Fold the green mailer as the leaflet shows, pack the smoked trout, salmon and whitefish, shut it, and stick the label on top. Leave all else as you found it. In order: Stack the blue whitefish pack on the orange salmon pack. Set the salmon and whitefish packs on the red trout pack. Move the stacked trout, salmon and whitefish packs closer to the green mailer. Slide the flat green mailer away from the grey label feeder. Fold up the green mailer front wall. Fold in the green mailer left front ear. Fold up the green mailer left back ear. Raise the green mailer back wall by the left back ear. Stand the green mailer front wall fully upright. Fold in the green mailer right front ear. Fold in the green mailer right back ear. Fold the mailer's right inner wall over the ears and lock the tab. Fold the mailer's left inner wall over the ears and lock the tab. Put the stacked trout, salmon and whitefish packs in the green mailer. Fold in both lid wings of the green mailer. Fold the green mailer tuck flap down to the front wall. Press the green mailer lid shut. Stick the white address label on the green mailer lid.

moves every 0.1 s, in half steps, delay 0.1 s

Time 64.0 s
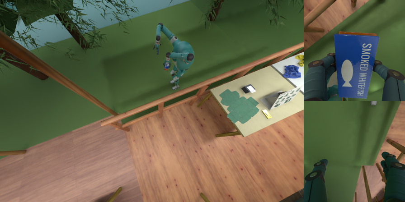C567 R493829627478597487550500413126t500425646i512574647m488574647e518774709 L539829538500600500403500526056t500541645i512468646m488468646e606755507

B508500500
B507500500
B506500500
B505500500
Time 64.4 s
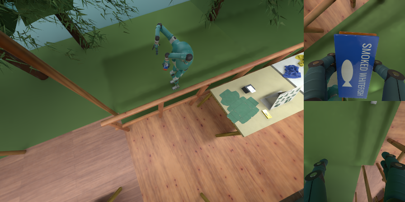C567 R490830625478597487550500413126t500425646i512574647m488574647e515774708 L536829537500600500403500526056t500541645i512468646m488468646e603755506

hold
B502500500
hold
B501500500
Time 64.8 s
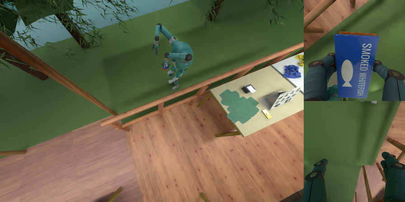C567 R490829625478597487550500413126t500425646i512574647m488574647e514774707 L535829537500600500403500526056t500541645i512468646m488468646e602755506

B502499500
B504499500
B506500500
B507500500
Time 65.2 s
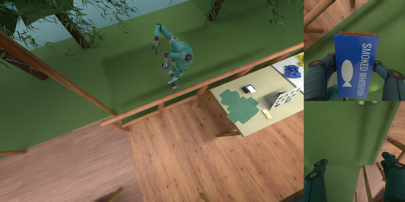C567 R488830625478597487550500413126t500425646i512574647m488574647e512774707 L534829537500600500403500526056t500541645i512468646m488468646e600755506

B508500500
B509499500
B510499500
B510499500
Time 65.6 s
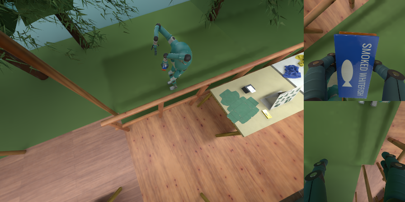C567 R484830624478597487550500413126t500425646i512574647m488574647e509774706 L529829535500600500403500526056t500541645i512468646m488468646e596755504

B510500500
B511500500
B511500500
B510499500
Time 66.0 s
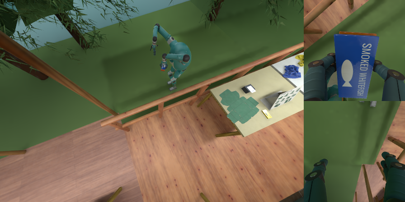C567 R480829622478597487550500413126t500425646i512574647m488574647e504774704 L526829534500600500403500526056t500541645i512468646m488468646e592755503

B509499500
B508500500
B507500500
B506500500
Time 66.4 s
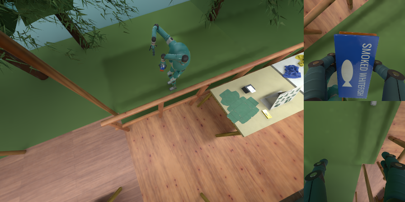C567 R477830621478597487550500413126t500425646i512574647m488574647e501774703 L522829533500600500403500526056t500541645i512468646m488468646e589755502

B505500500
B504500500
hold
hold
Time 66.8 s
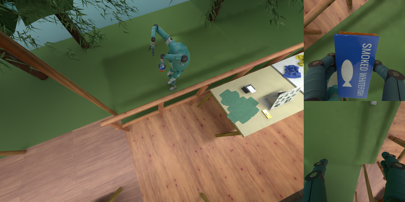C567 R475830621478597487550500413126t500425646i512574647m488574647e499774703 L520829532500600500403500526056t500541645i512468646m488468646e587755501

B501500500
B502499500
B504499500
B506500500
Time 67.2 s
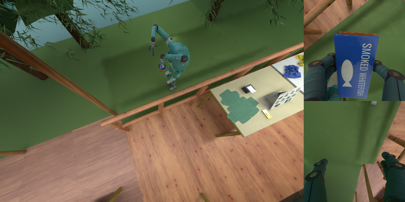C567 R474830621478597487550500413126t500425646i512574647m488574647e499774703 L519829532500600500403500526056t500541645i512468646m488468646e586755501

B507500500
B508500500
B509500500
B510499500
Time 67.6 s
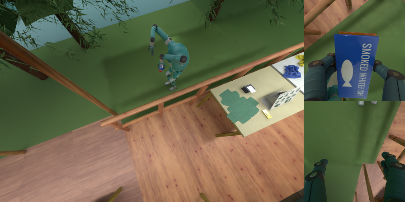C567 R471829620478597487550500413126t500425646i512574647m488574647e495774702 L517829531500600500403500526056t500541645i512468646m488468646e583755500

B510499500
B510499500
B510500500
B510500500
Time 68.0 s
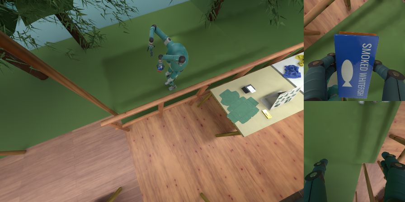C567 R467830618478597487550500413126t500425646i512574647m488574647e491774700 L512829530500600500403500526056t500541645i512468646m488468646e579755499

B510500500
B510499500
B509499500
B507499500
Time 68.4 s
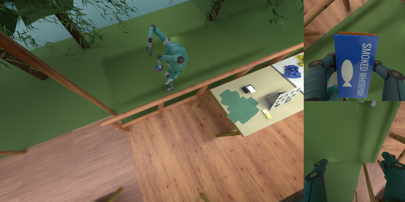C567 R463830617478597487550500413126t500425646i512574647m488574647e487774699 L508829529500600500403500526056t500541645i512468646m488468646e575755498

B506500500
B505500500
B504500500
B503500500
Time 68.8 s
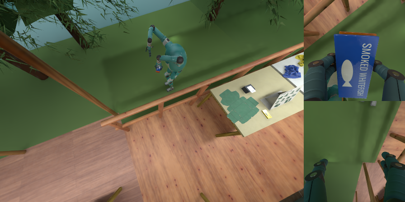C567 R460830616478597487550500413126t500425646i512574647m488574647e485774699 L506829528500600500403500526056t500541645i512468646m488468646e573755497

hold
hold
Li500510498m500511498 B502500500
B504500500
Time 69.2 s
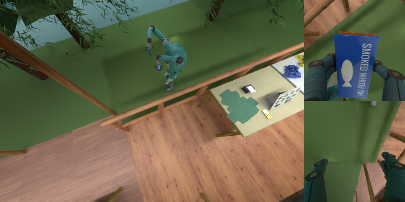C567 R460829616478597487550500413126t500425646i512574647m488574647e484774698 L506829528500600500403500526056t500541645i512468646m488468646e572755497

B505500500
B507499500
B508499499
B509499499
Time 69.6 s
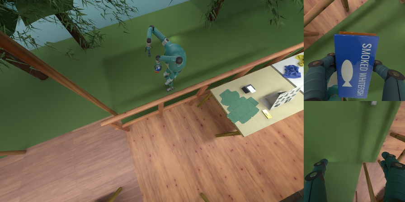C567 R457829616478597487550500413126t500425646i512574647m488574647e482774698 L503829527500600500404500526056t500541645i512468646m488467646e569755496

B509500500
B510500501
B510500500
B511499500
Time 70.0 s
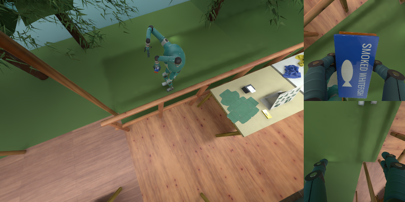C567 R453830614478597487549500413126t500425646i512574647m488574647e478774696 L498829526500600500404500526056t500541645i512468646m488467646e565755495

B510499500
B510499500
B509500500
B508500500
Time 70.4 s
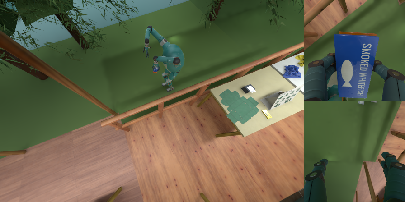C567 R449830613478597487550500413126t500425646i512574647m488574647e474774695 L495829525500600500404500526056t500541645i512468646m488467646e561755494

B507500500
B506500500
B505500500
hold
